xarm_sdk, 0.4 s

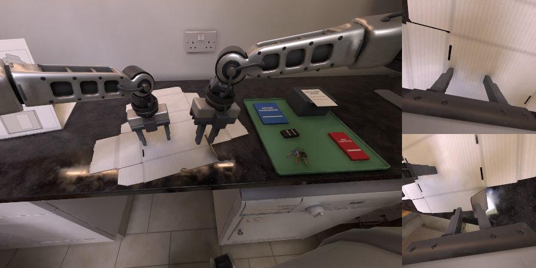R 394 -109 75, -1 25 -97, 6 -97 -25, 30. L 490 35 15, 1 0 -100, 5 -100 0, 70. Base. Head -15 46. Camera 116 -21 395, 67 -18 -72, -26 -96 0
right.set_servo_cartesian([393.8, -108.8, 74.6, -165.7, -0.5, 3.2])
right.set_gripper_position(234)
left.set_servo_cartesian([490.4, 35.3, 14.8, 180.0, -0.4, 2.8])
left.set_gripper_position(540)
base.move(0.0, 0.0, 0.0)
head.move(-15.3, 45.9)

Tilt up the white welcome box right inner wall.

right.set_servo_cartesian([431.9, -191.2, 100.4, -172.3, -0.1, 3.3])
right.set_gripper_position(539)
left.set_servo_cartesian([490.4, 35.2, 4.9, 179.9, -0.3, 2.8])
left.set_gripper_position(541)
base.move(0.1, 0.0, 0.0)
head.move(-15.2, 45.8)
